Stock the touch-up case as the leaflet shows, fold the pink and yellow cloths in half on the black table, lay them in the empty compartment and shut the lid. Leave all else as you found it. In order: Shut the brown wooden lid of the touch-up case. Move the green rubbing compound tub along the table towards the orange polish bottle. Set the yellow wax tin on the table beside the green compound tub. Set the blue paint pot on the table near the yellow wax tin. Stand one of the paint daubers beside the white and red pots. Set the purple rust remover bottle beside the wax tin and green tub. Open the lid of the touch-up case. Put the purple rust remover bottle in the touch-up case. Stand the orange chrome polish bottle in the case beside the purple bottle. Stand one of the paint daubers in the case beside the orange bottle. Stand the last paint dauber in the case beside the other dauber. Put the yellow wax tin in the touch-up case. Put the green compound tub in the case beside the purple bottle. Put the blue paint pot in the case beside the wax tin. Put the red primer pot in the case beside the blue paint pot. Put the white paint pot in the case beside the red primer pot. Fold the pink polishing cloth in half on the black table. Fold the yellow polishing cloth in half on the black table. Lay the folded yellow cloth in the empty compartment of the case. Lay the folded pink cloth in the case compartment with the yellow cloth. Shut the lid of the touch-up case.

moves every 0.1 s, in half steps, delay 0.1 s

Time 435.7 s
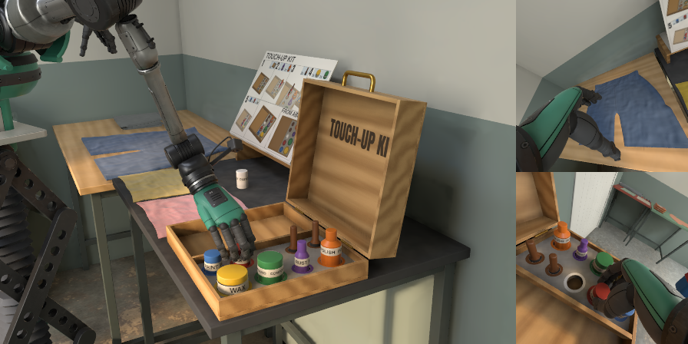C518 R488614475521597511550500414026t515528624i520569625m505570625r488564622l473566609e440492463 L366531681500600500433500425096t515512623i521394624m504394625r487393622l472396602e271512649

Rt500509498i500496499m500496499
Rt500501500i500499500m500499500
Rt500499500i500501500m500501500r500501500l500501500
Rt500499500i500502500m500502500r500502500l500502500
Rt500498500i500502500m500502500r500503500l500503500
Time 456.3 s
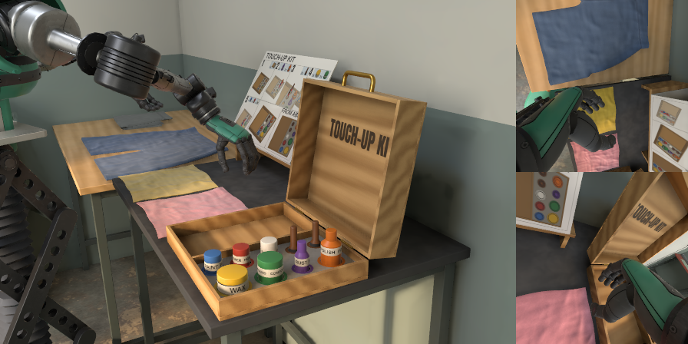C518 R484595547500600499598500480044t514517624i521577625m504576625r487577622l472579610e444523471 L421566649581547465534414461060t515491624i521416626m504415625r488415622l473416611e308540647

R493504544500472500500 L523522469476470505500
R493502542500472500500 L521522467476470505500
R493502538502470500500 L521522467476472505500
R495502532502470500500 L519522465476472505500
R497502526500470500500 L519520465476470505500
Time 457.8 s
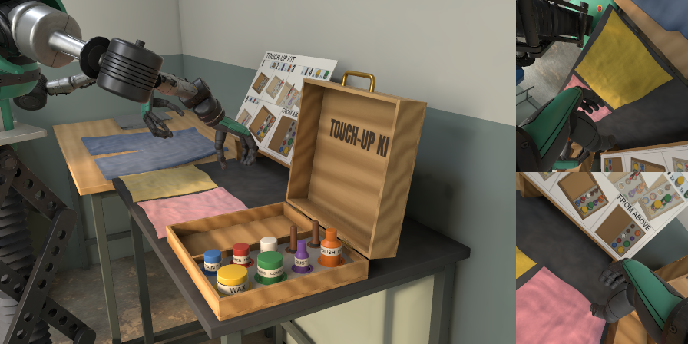C518 R481597567500600499583501556044t514517624i521577625m504576625r487577622l472579610e444524472 L435582622583555504546427550060t515491624i521416626m504415625r488415622l473416611e327554631

R496504508500470500500 L505516452480472513500e517508482
R498504506502470500500 L507514450480472513500e518500489
R498506504502472500500 L507512452480472513500e518502487
R498506504500472500500 L505512450480472513500e517508478
R498506504500470502500 L504514448480472513500
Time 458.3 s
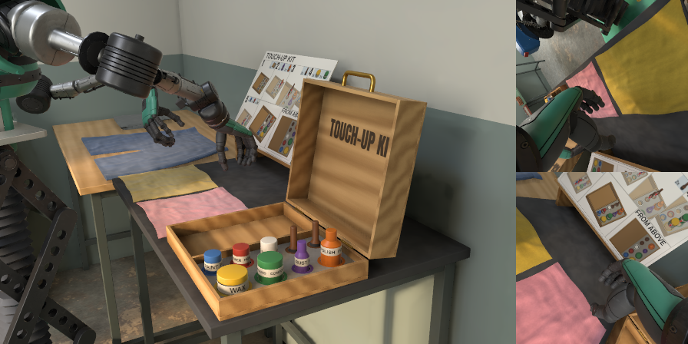C518 R480599568500600500565500576044t514517624i521577625m504576625r487577622l472579610e445522472 L436587610574566514538443573060t515491624i521416626m504415625r488415622l473416611e332556626

R498504502500470502500 L502514448480472515500
R498506502500470500500 L502514446480472515500
R498508502500470500500 L502512446482472515500
R498506502500470500500 L500512446482472515500e515506476
R496506502500470500500 L500514444482472515500e512500486
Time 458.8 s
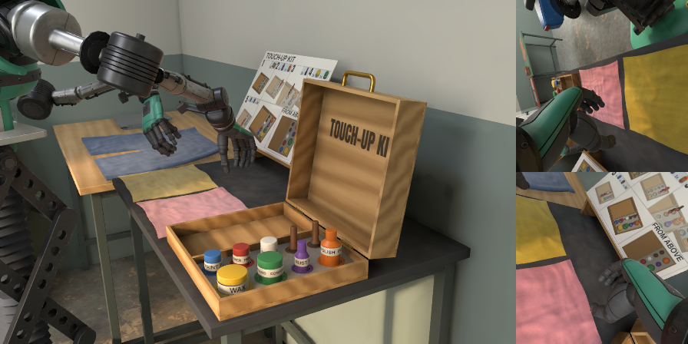C518 R480601569499600500542501591044t514517624i521577625m504576625r487577622l472579610e445522472 L436591596560578519523461589060t515491624i521416626m504415625r488415622l473416611e336559618

R496508500500470500500 L500514444482472515500
R496508502500470500500 L498514444481474517500
R498506500500470500500 L498516442481474517500e513500482
R498508500500470500500 L498516442483474518500e514490498
R498508500500470500500 L498516442483474518500e516486504
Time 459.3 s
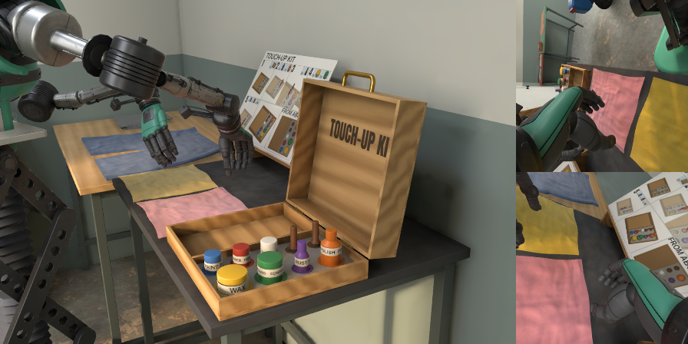C518 R479603569500600500517500599044t514517624i521577625m504576625r487577622l472579610e445524474 L435596581542589518504478597060t515491624i521416626m504415625r488415622l473416611e340560613

R498510502500470500500 L496518442483474518500e516488504
R500508500500470500500 L496520440483472518500e518486503
R498508500500470500500 L496522440483472520500e518486501
R498510500500470500500 L496522440483474520500e520484499
R498512500500472500500 L494524440483474520500e520486497
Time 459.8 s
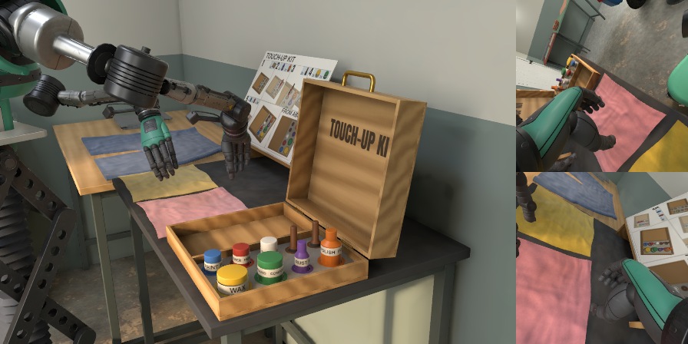C518 R479605569500600500491500600044t514517624i521577625m504576625r487577622l472579610e446528477 L434601566523596513483491598060t515491624i521416626m504415625r488415622l473416611e344556614

R498514498500472500500 L494524440483474520500e520484495
R496516498500470500500 L494526440483474520500e520486491
R498516498500472500500 L494524446485478518500e518488489
R498514500500478500500 L495522454488482514500e516490488
R498510500500484500500 L497516466492486510500e512492492
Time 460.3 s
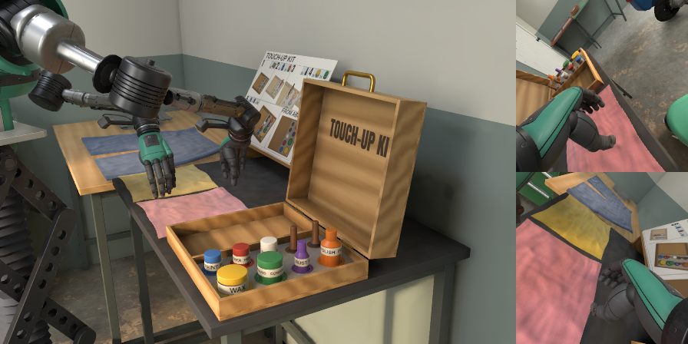C518 R478609569500600500466500594044t514517624i521577625m504576625r487577622l472579610e446533482 L432608551504600503462499593060t515491624i521416626m504415625r488415622l473416611e350552612

R498506500500490500500 L497510478494490508500e508494494
L498504490
hold
hold
hold
R500504500t501494500i500505500m500506500r500505500l501505500 L500504502
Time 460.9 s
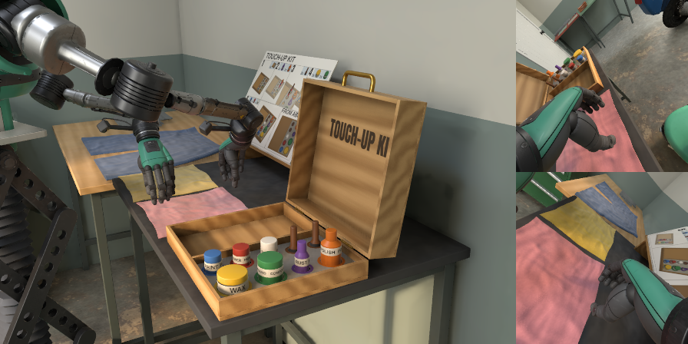C518 R478610569499600500460500592044t514517624i521577625m504576625r487577622l472579610e446535484 L431610546500600500457500590060t515491624i521416626m504415625r488415622l473416611e352551610

R500508498t501492500i500507500m500508500r500508500 L500508502
R500516498i500506500r500506500l501505500 L498516502
R500520500l500503500 L498520504
R500526500 L500526504
R500528498 L500528506
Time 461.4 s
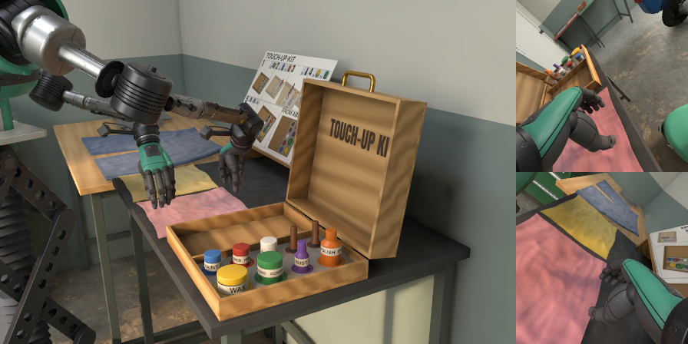C518 R478614569499600500460500592059t515510624i521584625m504584625r487584622l473586610e446536485 L431614547500600500457500590060t515491624i521416626m504415625r488415622l473416611e351552610

R500530498 L500528504
R500528498 L500526506
R500526500 L500524504
R502520500500498498500 L500522504
R500516500 L500514502
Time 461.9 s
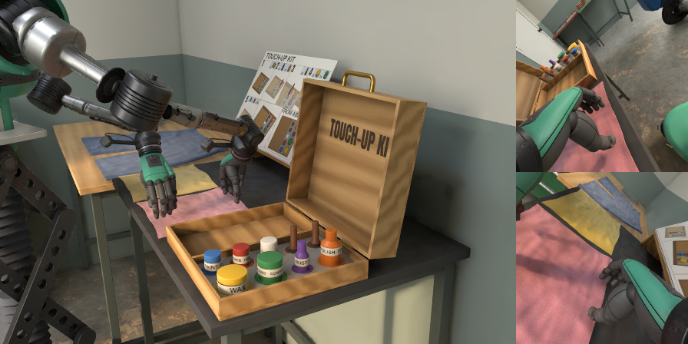C518 R478621568499600500460500592059t515510624i521584625m504584625r487584622l473587610e445540487 L431621548500600500457500590060t515491624i521416626m504415625r488415622l473416611e351553608

R500508500 L500508502
R500504500 L500504500502500498500
hold
hold
hold
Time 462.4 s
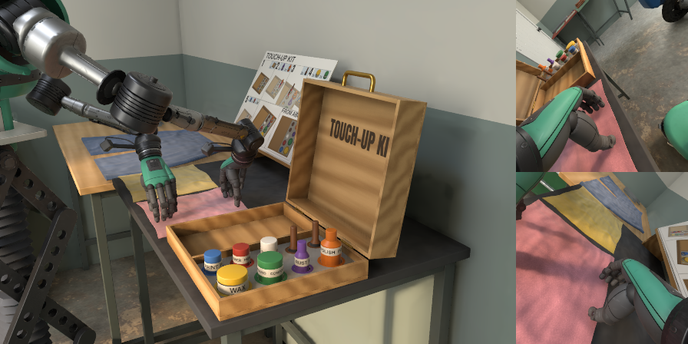C518 R479623568500600500460500591059t515510624i521584625m504584625r487584622l473587610e444541488 L431623549500600501457500590060t515491624i521416626m504415625r488415622l473416611e350554607

R500500500
R500504500 L500502500
R500506500 L500506500
R500506500 L500508500
R500506500 L498508500
R500506500 L498506500
R500508500 L498508502i500499500
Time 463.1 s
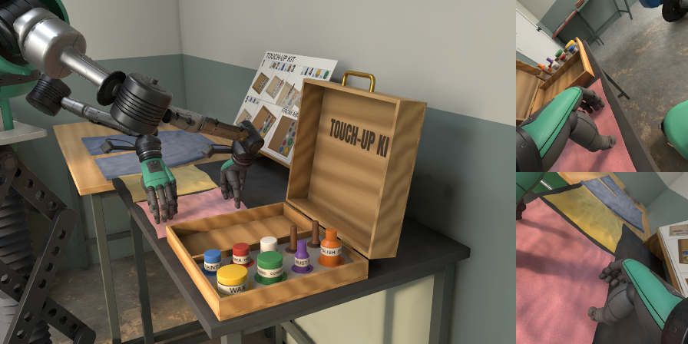C518 R479624569500600500460500591059t515510624i521584625m504584625r487584622l473587610e444542489 L431624549501600500457500590060t515491624i521416626m504416625r488415622l473416611e351554606

Ri500501500m500501501
R500506498
L500508500500500502500
Rt499501501i500502500
hold
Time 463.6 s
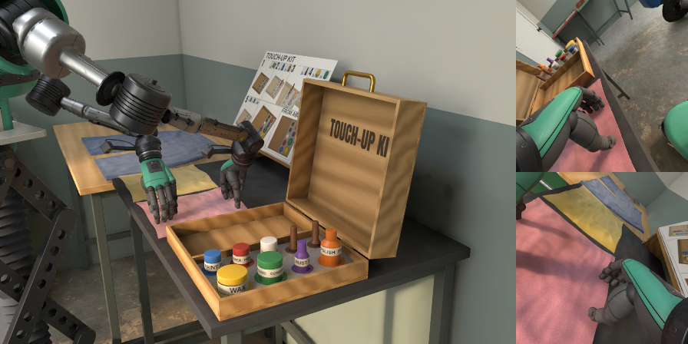C518 R479624569500600500460500592059t515509624i521583625m504584625r487584622l473587610e444542489 L431624549500600500457500590060t515491624i521417626m504416625r488415622l473416611e351554606

Rm500502501 Li500498499
hold
Ri500499500
Rt500504499i500495500m500495500r500495500l500496500 L498506502t500495500i500506500m500505500r500505500l499498499
Li500506501l499498499
Rt500504500i500495500r500495500 Li500506501r500505500l499497498
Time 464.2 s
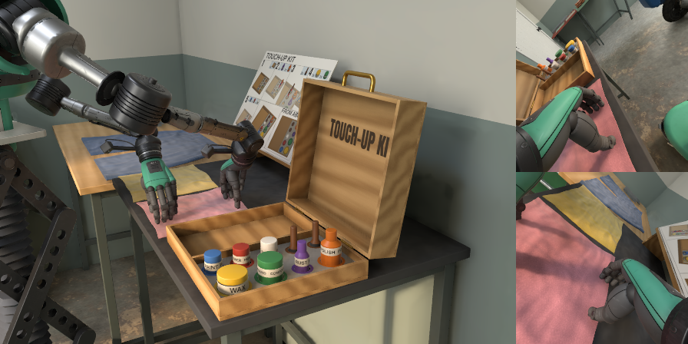C518 R479624569501600500460500592059t515510625i521583625m504584625r487583622l473585610e444542489 L431624548500600501457500590060t515491624i521416625m504416625r488416622l473417611e351554606

Rt500505500i500495500m500495500r500495500l500497499 Lt501495500i500505500m500505500r500505500
Ri500495500m500500501r500495500 L500508502t501495500m500505500r500505500l499496498
Ri500495500r500495500l500496500 Lt501495500m500505500r500505500
Rt500505500i500495500r500494500l500494500 Lt501499500i500505500m500505500r500505500l499492498
Rt500505500i500495500r500494500 Li500504500m500505500r500505500
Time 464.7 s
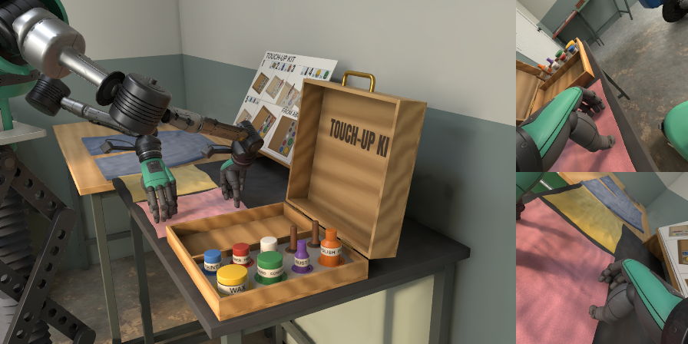C518 R479624569500600501460500591051t515513624i521575625m504583625r487575622l473579609e444542489 L431624548501600500457500590053t515490624i521423625m504421625r488425622l473417611e351554606

Rt500505500i500495500m500499500r500494500l500495500 Li500505500m500505500r500505500
Rt500505500i500495500r500494500l500495500 Li500505500m500505500r500505500
Rt500506500i500495500m500499500r500494500l500495500 Li500505500m500506500r500505500
R500506500i500495500r500494500l500495500 L498508506i500505500r500505500
Rt500506500i500495500m500499500r500494500l500495500 Li500506500m500501500r500505500
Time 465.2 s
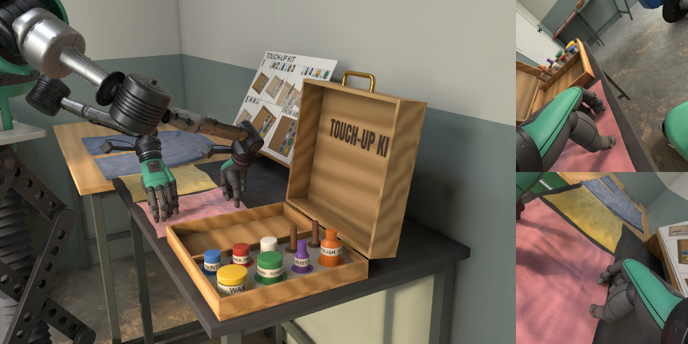C518 R479624568500600500460500592046t515515625i521568625m504584625r487565622l473570609e444542489 L431624548501600500457501590051t515491624i521427626m504424626r488433622l472410609e351554606

Rt500501500i500495500r500494500l500495500 Li500506500r500505500
Ri500494500r500494500l500495500 Li500504499r500505500
Ri500493500r500494500l500495500 Lt501483499i500510498m500506499r500497500
Ri500493499m500501500r500494500l500495500 Lt502468494i500518495m500510497l500501500
Rt500511499i500494498m500497500r500510499l500505500 Lt504458488i499523493m501513496r500496500l500502501
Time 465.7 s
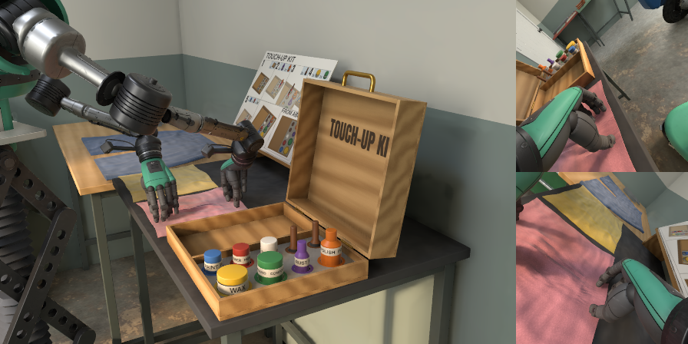C518 R479624569500600500460500592043t515515625i521563626m504583625r487555622l472562609e444542489 L431624548501600500457501590046t515488624i521429626m504426626r488439622l472410609e351554606

Rt501526494i499487495m500493499 Lt504463488i499519494m501512497r500503500
Rt503539487i499480492m500488498r500509500l500505500 Li500514496m500510498r500507500l500502501
Rt504536485i499482492m500486497r500501500l500499500 Lt503483493i500515495m500508499r500508500
R500506496t503521491i499487495m500488498r500497500l500496500 L498506500t503481491i499517494m500507499r500507500l501500500
Rt503518492i498485494m500491499r500495500l500495500 Lt502479490i498518493m500507498r500506500
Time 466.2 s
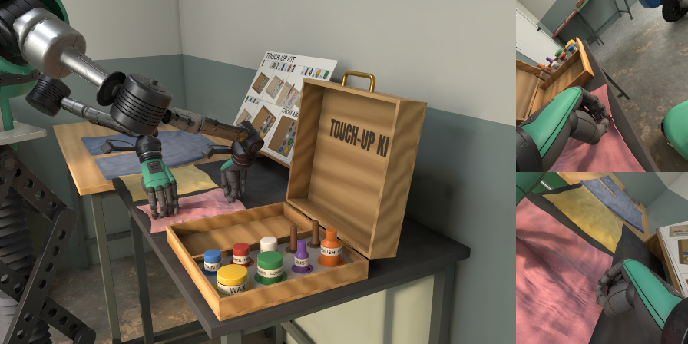C518 R479624569500600500460500591003t516543618i522550622m504573624r487564622l472566609e444542489 L431624549500600500457500590001t517460620i522445623m504443622r488441622l472413610e351554606

R500500500500500500500t500488507i499503503m500501503 L500500500t503477490i499519493m500508498r500505500
Rt501491506i500501502m500500502r500495500l500495500 Lt503476489i499519492l500499500
Rt501496504i500499501m500498502r500495500l500495500 Lt504475488i500521491m500507498r500504499
Rt501502501i500498500m500497501r500495500l501495500 L502504502t504474487i501522491m501508498r500504499
Rt500503501i500497500m500496501r500495500l501495500 Lt504473487
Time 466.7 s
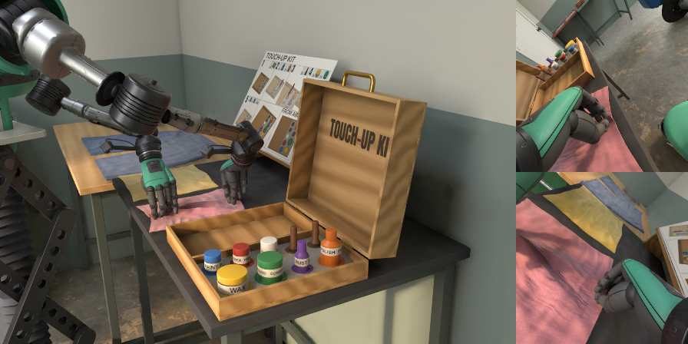C518 R478624569500600500460500591005t515538624i521550625m504567625r487557622l472559609e444542489 L431624548500600500457500590000t516461621i520446625m504446623r488448622l472412610e351554606

Rt500505500m500495500r500495500l500495500 Lt504472486i499523490m501508497r500503500
Rt500506500m500494500r500495500l500495500 Lt504470485m500508496r500503500
Rt500508499m500494499r500495500l500495500 Li499524489m500509496
Rt500508499m500494500 Li497524489
Rt500508499m500494500 Lt504469485
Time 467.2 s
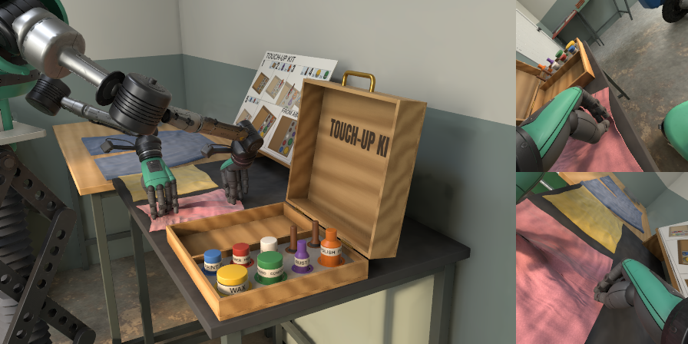C518 R478624569500600500460500592001t515539626i521548625m504561626r487549622l472551609e444542489 L431623548500600500457500590000t516462622i522447626m505449624r487452622l472412610e351554606

Rm500494499
Rt501513496i499496498m500497498 Lt504468484i497525488m500509496
Rt503528490i498488495m500494497 Lm500510495
Rt505541480i497482491m501491495 Lt504468483
Rt507546475i497479488m501490495 Lt504467483m501510495
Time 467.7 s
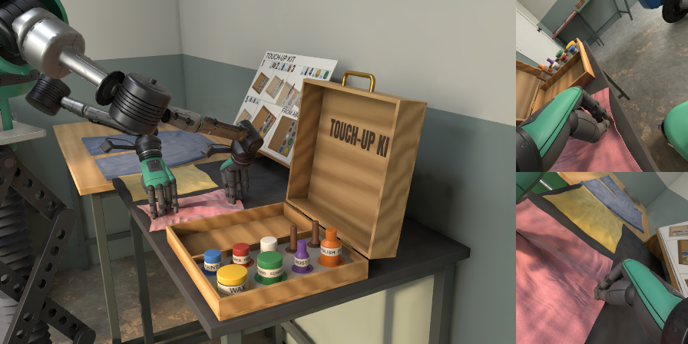C518 R478624568500600500460500592000t514541626i521548625m504556625r487547622l472549609e444542489 L431623548500600500457500590000t516462623i522448626m504449625r488453622l472412610e351554606

Rt508544476
Ri497480489
hold
hold
Ri497479489
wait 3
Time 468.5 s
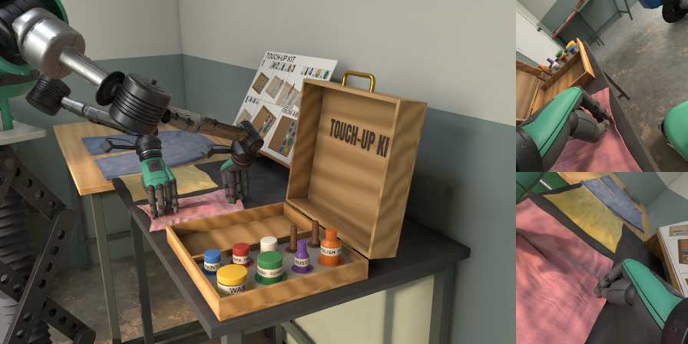C518 R479624568500600500460500592000t512545625i521547625m504557624r487547622l472549609e444542489 L431623548500600500457500590000t516462623i522448626m505449625r488453622l472412610e351554606

hold
R500498502 L500504504
R500494502 L500498504
R502484502 L500488502
R500476502 L500478502i496526487
R500472500 L498474500
R498474500 L498474500
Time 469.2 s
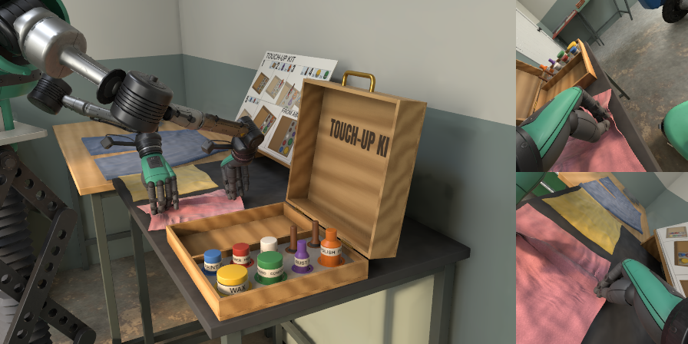C518 R479621569500600500460500591000t512546625i521547625m504558625r487547622l472549609e444541487 L431620549500600500457500590000t516462623i522448626m505450625r488453622l472412610e351554607

R500480500 L498480500
R500488500 L500488500
R502494500
L500498500
L500498500
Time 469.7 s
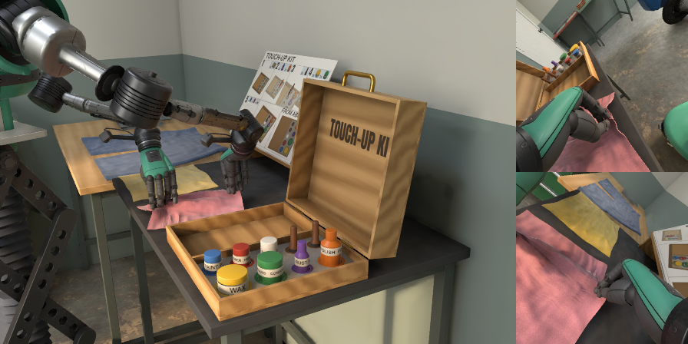C518 R479617569500600500460500591000t512546624i521547625m504558625r487547622l472549609e445539486 L431617549500600500457500590000t516462623i522448626m505450625r488453622l472412610e351553609

hold
hold
R500494500 L500494500
R500486500 L498486500
R500476500 L498476500
R500468500 L498468500
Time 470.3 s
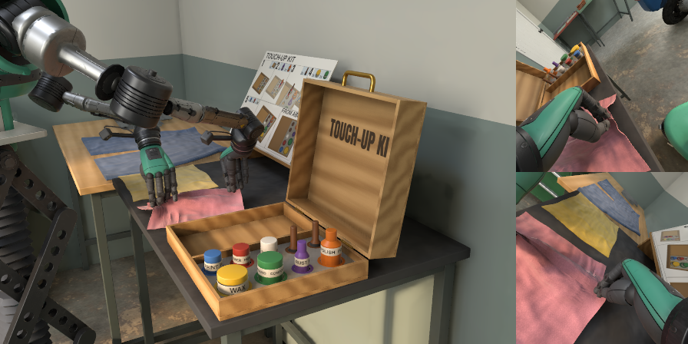C518 R479615569500600500460500592000t512546624i521547625m504558625r487547622l472549609e445538485 L431615549500600500457500590000t516462623i522448626m505450625r488453622l472412610e351552610

R500462500 L500462498
R500458500 L500460498
R500458500 L500458498
R500456500 L498456498e507478518
R500458498 L498458498e511470522
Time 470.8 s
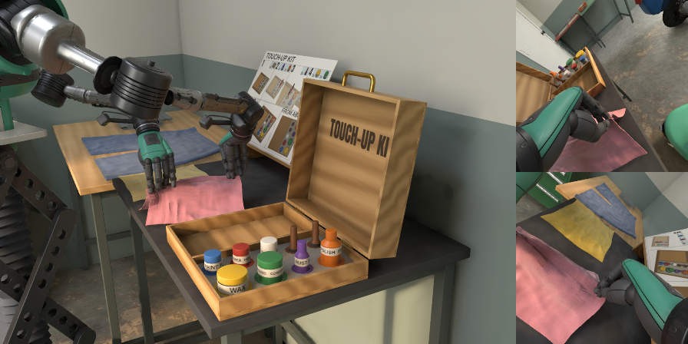C518 R479605569500600500460500591000t512546624i521547625m504558625r487547622l472549609e446534482 L431605548500600500457500590000t516462623i522448626m505450625r488453622l472412610e352550613

R502458496 L500460496e514472516
R504464492498502500500 L504464490498500500500e512482506
R506466486 L506464486
R509472482496500498500 L509470482496500500500
R513474476494500498500 L509474476494500498500
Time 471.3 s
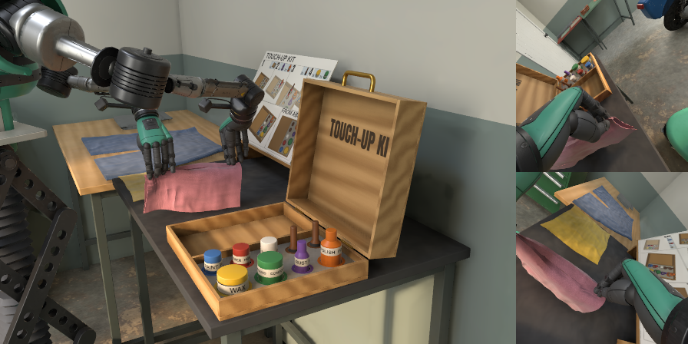C518 R480596567501600499461501592000t512547624i521547625m504559626r487547622l472549609e447529479 L432595546501600499457501590000t516462623i522448626m505450625r488453622l472412610e355544616

R513478472494500498500 L513480470492500498500
R515482468494500498500t509539478 L513482468492500496500e514490486
R515488470494500498500 L513486470494500496500e516482490
R513488474494500498500 L513488474494500496500e514484492
R509492480496500498500 L509492480
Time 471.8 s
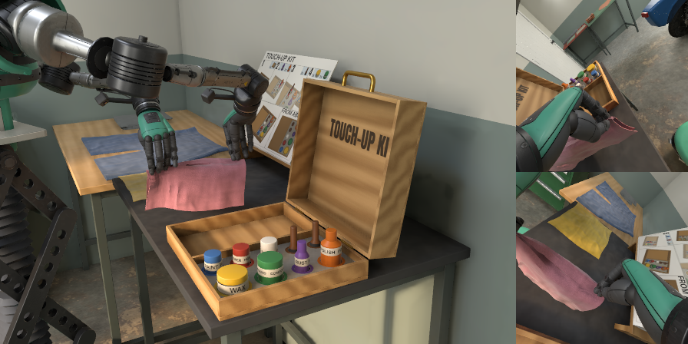C518 R484591559503600494461507592000t511549623i521547625m504558626r487547622l472549609e447523476 L436590539503600494457507590000t516462623i522448626m505450625r488453622l472412610e358541613

R504494488 L506494488
R502498494498500500500 L502496494
hold
Rt504492502i500504501m500499500r500504500l500504500
hold
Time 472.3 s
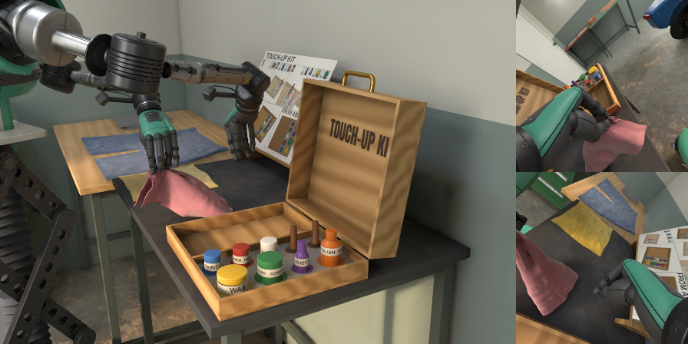C518 R485590557504600492461509591000t511551623i521547624m504558625r487547622l472549609e447522475 L437589536504600492457509590000t516462623i522448626m505450625r488453622l472412610e359540611

Rt505502498i499498499m500497499
Rt509530482i498484492m500489495
Rt507523488i499489495m500492496
Rt505512494i500494498m500494498
Rt503502499i500500501m501497499
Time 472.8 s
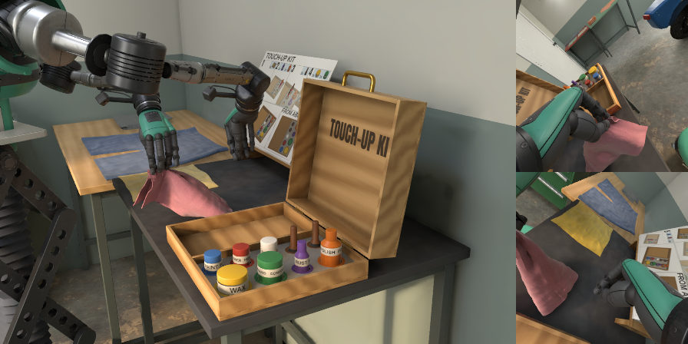C518 R485590557504600492461509591000t512553621i523545623m503557625r487551622l472553609e447522475 L437589536504600492457509590000t516462623i522448626m505450625r488453622l472412610e359540611

Rt501494502i499504502m500499500
Rt502496501
R498500500t502495501i501504501m500501499r500502500l500502500 L500502500
R496502498t501483503i502515504m500510501r499513501l497512502 L498506500
R494506496502500500500t502470503i503529504m500519501r500523501l499524501 L494512498
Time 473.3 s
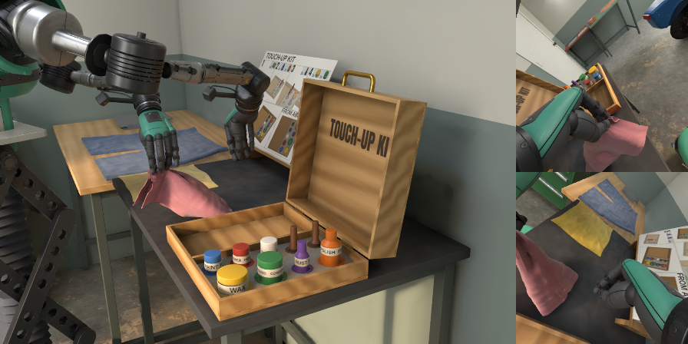C518 R485590557504600492460509591000t511548621i522548625m503559625r487553622l472554609e447522475 L437590536504600492457509590000t516462623i522448626m505450625r488453622l472412610e359540611

R492512496t502467502i501529502m500521500r500525500l501526500 L492518498
R490516494504500500500t501477499i500520498m501515499r501516499l502518498 L490522496
R488518494i498508497r501510499l502509498 L490526496
R486518492504500502500i498509497 L490528496502500500500
R486518492504498502500t501499500i498504498 L492530498502500502500
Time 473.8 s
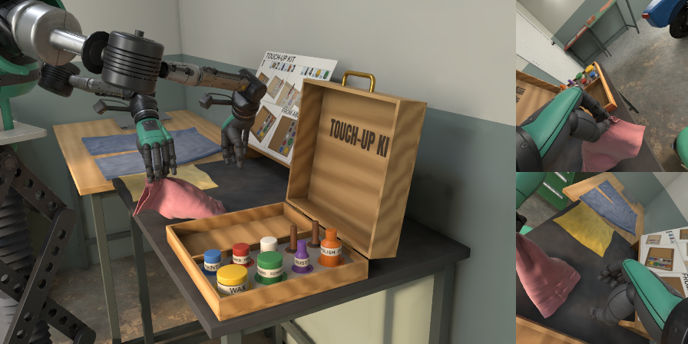C518 R482594555503600494461506592054t513512623i523579627m504582626r488581622l472584609e446521473 L435595535504600492457508590000t516462623i522448626m505450625r488453622l472412610e358542611

R486518492504498502500l500501500 L492530496
R488518492504500502500t501500501 L492530496
R488518490 L494530496502500500500
R488518490504500502500 L496532498
R486518490 L498530496502500500500
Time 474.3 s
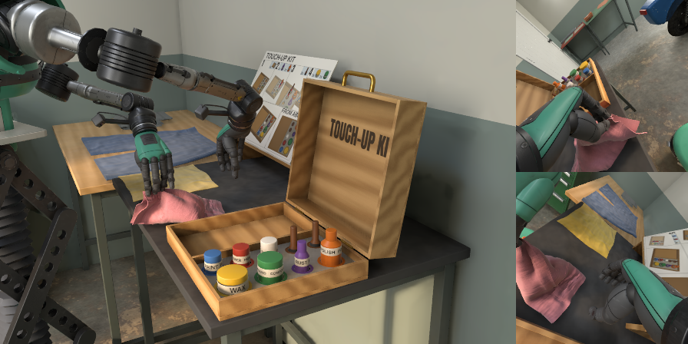C518 R479599553501600498460503592057t514511624i522583626m504583626r488583622l473585609e445520471 L433603535503600494457507590000t516462623i522448626m505450625r488453622l472412610e357545609

R490516492 L498526498
R492512494502500500500 L498520498
R494508496 L498514498e494512492
R496504498 L498508500e494512492
R498502498
